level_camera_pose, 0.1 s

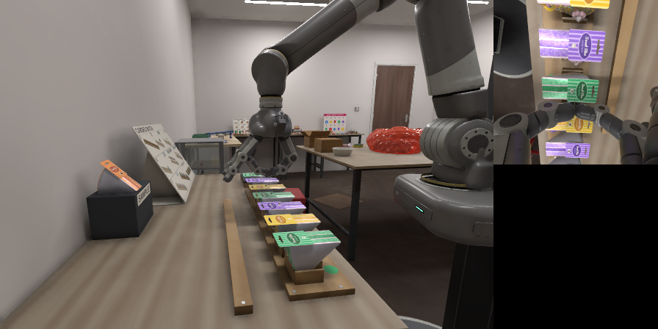R 59 155 648, -2 100 0, -99 -2 -13, 0, tips 0 -13 158, 30 114 166, 0 8 161, -30 114 166. Base. Camera 1071, 0 19 98, 100 1 0
R515539412498600500401498487000t500500500i500500500m500500500r500500500 B500500500

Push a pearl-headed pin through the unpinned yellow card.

R517539399498600500401498487000t500502498i500501499m500497498r500501500
